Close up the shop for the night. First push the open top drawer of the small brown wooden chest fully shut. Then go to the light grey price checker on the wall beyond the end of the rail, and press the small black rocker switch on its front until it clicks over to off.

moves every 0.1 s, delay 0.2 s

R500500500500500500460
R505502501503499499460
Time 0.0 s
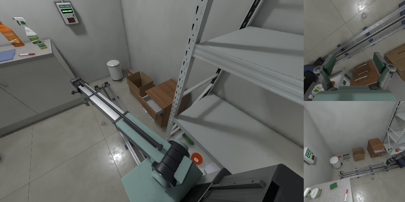C547 R353679413500600500491500600096e373622397

R514505504507497497460
R526510507512494494460
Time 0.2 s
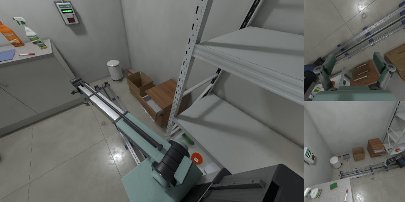C547 R354679413500600501490499600082e373622397

R536514510516491491460
R545517511519490489460
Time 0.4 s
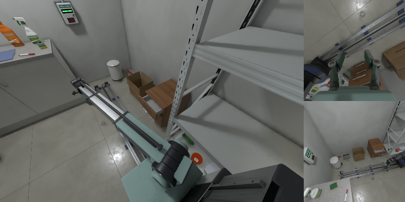C547 R358681415503600508487493599042e375624395

R551518513520488487469
R555519513519488487500
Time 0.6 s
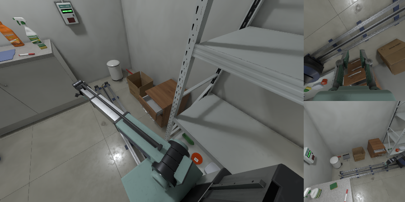C547 R365684417508598519480483597006e380628390

R557521513517487486500
R558521511514487487500
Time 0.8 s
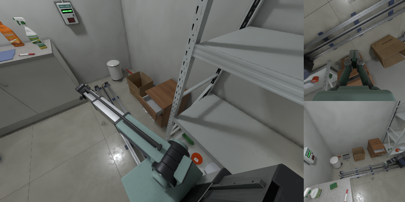C547 R375687419514594532471473592000e386633385

R557522510512488487500
R557522509509488488500
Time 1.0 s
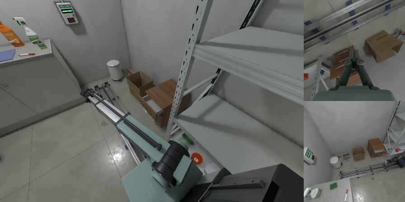C547 R385691421519589541462468587000e394638382

R556522508507489488500
R557523506505489488500
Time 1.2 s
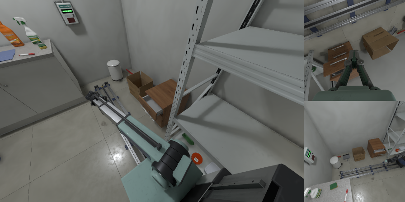C547 R396695423522585548453466581000e402644379

R556523505503489488500
R557523504501490489500
